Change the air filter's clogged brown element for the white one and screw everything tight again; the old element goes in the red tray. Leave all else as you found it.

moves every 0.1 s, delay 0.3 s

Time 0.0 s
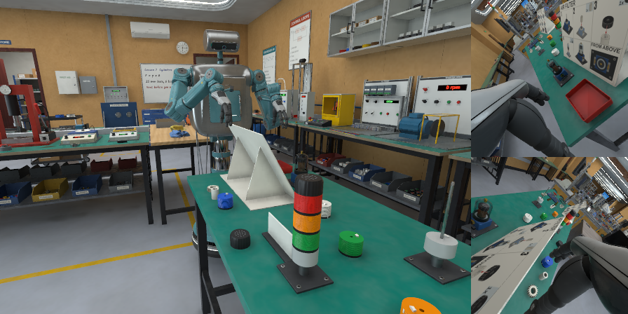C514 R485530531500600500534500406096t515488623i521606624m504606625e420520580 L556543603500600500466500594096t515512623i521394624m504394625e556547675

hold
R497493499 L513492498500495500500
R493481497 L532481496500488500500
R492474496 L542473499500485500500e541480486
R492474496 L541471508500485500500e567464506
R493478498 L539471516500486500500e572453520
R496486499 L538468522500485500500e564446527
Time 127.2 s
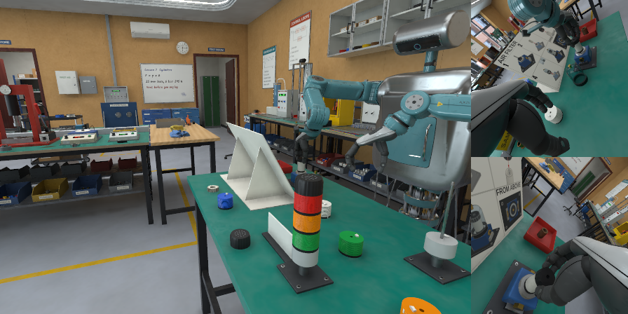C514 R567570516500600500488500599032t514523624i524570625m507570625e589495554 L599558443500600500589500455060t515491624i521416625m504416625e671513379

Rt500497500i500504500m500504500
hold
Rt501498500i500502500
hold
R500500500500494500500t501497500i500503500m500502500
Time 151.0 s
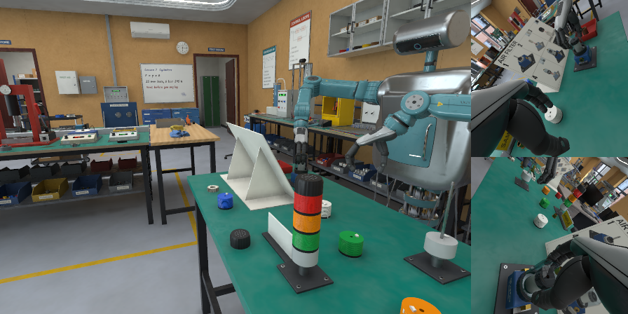C514 R568570517500600500458500409050t514514624i524579625m506579625e600494601 L599558443500600500589500455060t515491624i521416625m504416625e671513379

R499500500500546500500
R499500500500553500500
R499500499500557500500
R499500499501559500500e482509449
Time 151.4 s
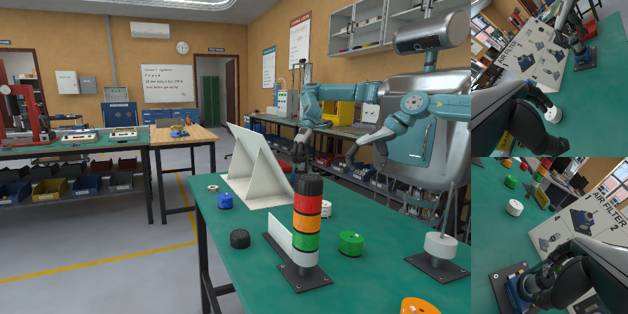C514 R568570516500600500420500440050t514514624i524579625m506579625e598502600 L599558443500600500589500455060t515491624i521416625m504416625e671513379

R499500500501559500500
R500500500501559500500t504516498e489506446
R500500500501559500500t504515498i499494499m500495499e492490446
R500500499501559499500t502507500i500497500m500497500e496484449
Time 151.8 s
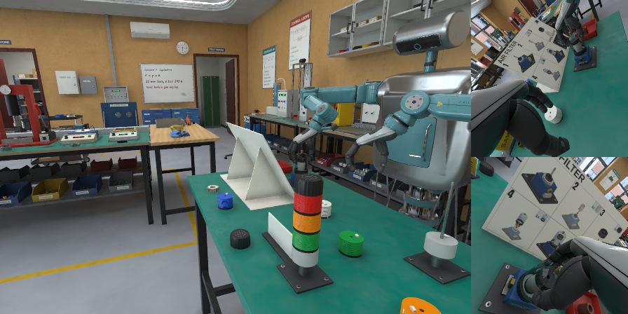C514 R567570516500600499401501517050t514514624i524578625m506578625e591507582 L599558443500600500589500455060t515491624i521416625m504416625e671512379

R499499499501557499500t500499500i500501500m500501500
R500499500501525500500e500500482
R500500500501481499500t501498500i500502500m500501500
R501500500501452499500t501498500i500502500m500502500
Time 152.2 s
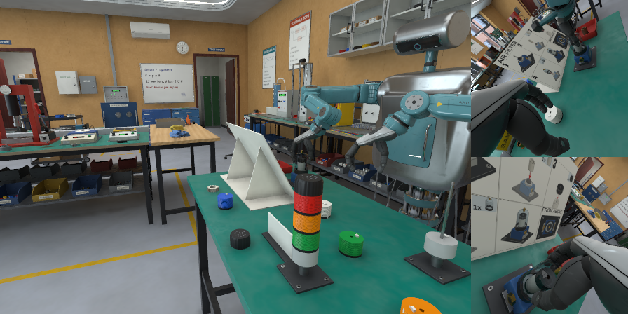C514 R567570516500600499446501584051t513513624i524579625m506579626e588504563 L599558443500600500589500455060t515491624i521416625m504416625e671512379

R501500501501443500500t500496500i500504500m500504500e502486537
R501500501500442500500t500494500i500506500m500507500
R500500500500442499500t501496500m500505500e509487549
R500500500500442499500
